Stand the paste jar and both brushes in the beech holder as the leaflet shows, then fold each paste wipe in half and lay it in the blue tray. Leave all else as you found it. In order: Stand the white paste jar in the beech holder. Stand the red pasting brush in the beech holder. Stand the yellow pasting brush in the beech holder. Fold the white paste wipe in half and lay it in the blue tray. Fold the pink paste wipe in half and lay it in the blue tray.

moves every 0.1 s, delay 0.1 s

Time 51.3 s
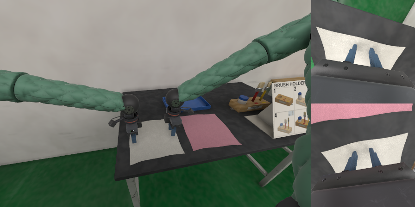C533 R523621363500600500521500402036e624493344 L472622351500600500479500598037e358526317

hold
hold
hold
R499498498
hold
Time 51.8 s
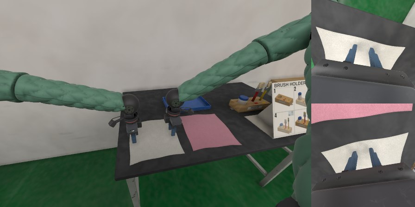C533 R523621363500600500521500402036e624493344 L472622352500600500479500598037e358526317

hold
R500498499
hold
hold
R499501500 L500501499
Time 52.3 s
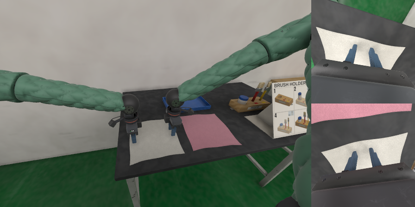C533 R523621363500600500521500402036e624493344 L472622352500600500479500598037e358526317

R498505502 L499504499500499499500
R498507502 L499506499
R499506501 L499506500
R500503500 L500505499
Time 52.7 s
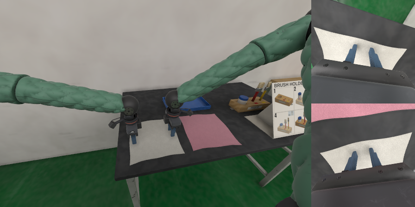C533 R522624364500600500521500402036e623494346 L472624352501600500478500598037e357528317

R500501499 L500502499
R499501498 L500501499
R499501498
R499501499 L500501498500500500497
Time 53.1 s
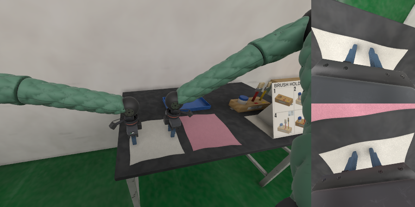C533 R522625364500600500521500402036e622495347 L472625352500600500478500598037e358529318

R500502499501500500497
hold
R500501500500500500497 L500501499500500500497
hold
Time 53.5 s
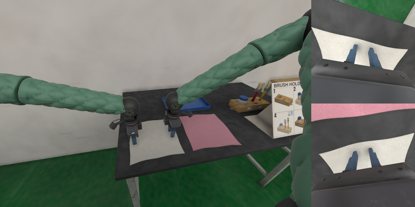C533 R522625364500600500521500402031e622495347 L472625352500600500478500598032e358529318

R499501500500500501497 L499501499500500500497
hold
R500501499500500500497 L499501499500500499497
hold
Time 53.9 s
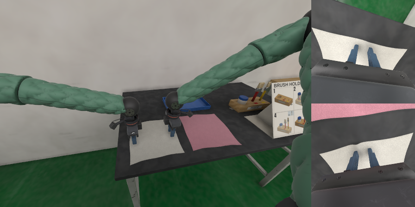C533 R522625364500600500521500402026e623495347 L472625352500600500478500598027e358529318

R499500499501500500497 L499501499500500500497
hold
R500501499500500500497 L500501499500500500497
hold
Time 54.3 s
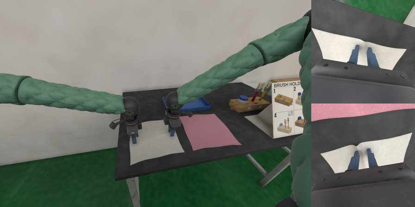C533 R522625364500600500521500402021e622495347 L472625352500600500478500598022e358529318

R499501500500500500497 L500501499500500500497
hold
R500500499500500500497 L499501498500500500497
hold
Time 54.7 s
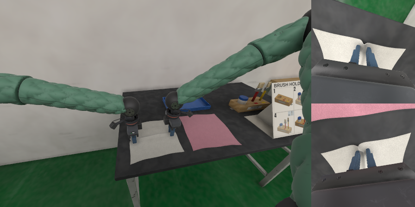C533 R522625364500600500521500402016e622495347 L472625352500600500478500598017e358529318

R500501499501500500497 L499501499500500499497
hold
R500501499500500500497 L499501498500500500497
hold
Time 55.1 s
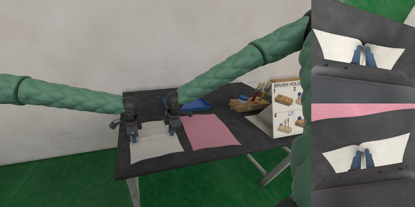C533 R522625364500600500521500402012e622495347 L472625352500600500478500598013e358529318

R500501500500500500497 L500501499500500500497
hold
R499501499500500500497 L499501499500500500497
hold
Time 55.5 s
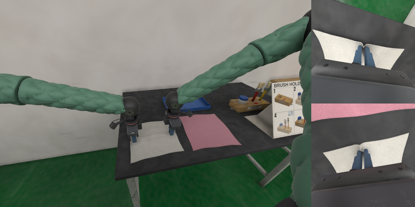C533 R522625364500600500521500402003e623495347 L472625352500600500478500598004e358529318

L499501498500500500497
hold
hold
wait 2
R500488499 L499489499500500500507
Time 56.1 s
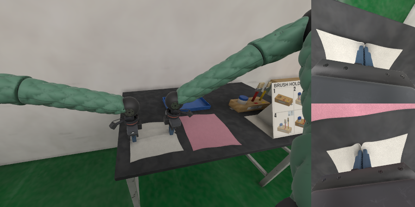C533 R522625364500600500521500402003e622495347 L472625352500600500478500598002e358529318

R500475499 L499475499
R500461498 L499461498
R500452498 L500452498e499478492
R501449500 L500449500e501475492
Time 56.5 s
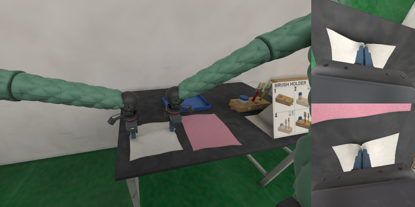C533 R522616363500600500521500402002e626491341 L472616352500600500478500598003e357525315

R502451503501500500500 L502451503e503478494
R504452508 L504452508501500500500e505480496
R507453513501500500500 L507453513e508481499
R511456520502500500500 L511456520502500501500e515484505
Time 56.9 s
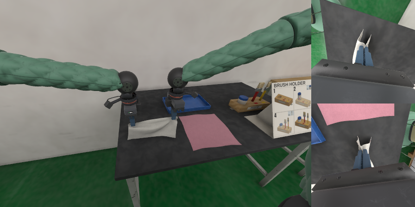C533 R523595366499600501521501402002e633485332 L473595354500600501478499598003e357513312

R516460527504500500500 L515461528503500501500e522485510
R521468534504500500500 L519468535504500501500e527488515
R523476539504500500500 L522476539505500501500e531493519
R524483543505501500500 L523484543505501501500e533497521
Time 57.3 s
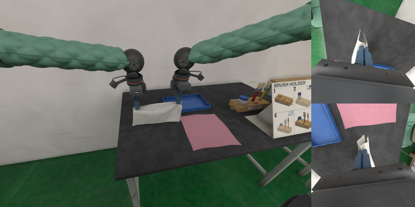C533 R530579377498600505521505402002e640485324 L479579366499600504478496598003e365505314

R524489543505501500500 L523489544505501501500
R525492544506500501500 L524492545506500501500
R526495543506500501500 L525496545506500501500
R526496544506501501500 L525498545506500501500e538506522
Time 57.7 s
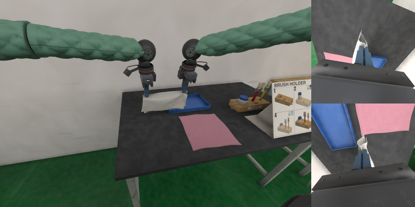C533 R540574396497599511521512403002e645489322 L490574384498599511479489597003e379503322

R526497544506501500500 L525499545506500501500e540506521
R526498544506500500500 L524499545507501501500e541508521
R525498544506500501500 L524500545506501501500e542511521
R525498544506501501500 L524499546506500501500e543512520
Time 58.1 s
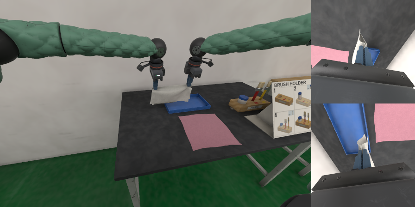C533 R552573415496598519520519404002e648493322 L501573404496598518480481596003e394504330

R526499544505501500500 L525500546506500501500e546514519
R526501544506501500500 L525503546506500501500e548517519
R525504543506500501500 L524506544506500501500e547520518
R523507539505500501500 L522509541506500501500e545522516
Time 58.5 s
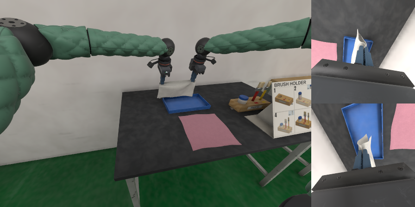C533 R563574434495596526519526405002e648497325 L512574424495597525481475595003e411508336

R520511535505500500500 L519512536506501501500e542523514
R518512532505501500500 L517514533505501501500e541525513
R516513529504501500500 L515515530505500501500e540526512
R515515527504500501500 L515516528504500501500e540527510
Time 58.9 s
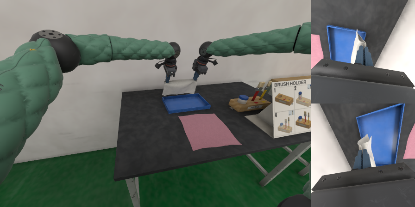C533 R572579450494595532518533407002e646501329 L521579440494595531482468593003e427514341

R515516526504500501500 L514518527504500501500
R513512520503501500500 L511514521504500501500
R508508513 L507510514
R503502505502500500500 L502504506
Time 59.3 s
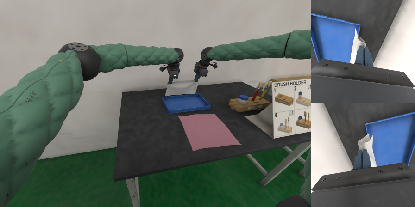C533 R579586461493593536517536409002e644506333 L527586451493593535482464592003e439522343

hold
hold
hold
hold
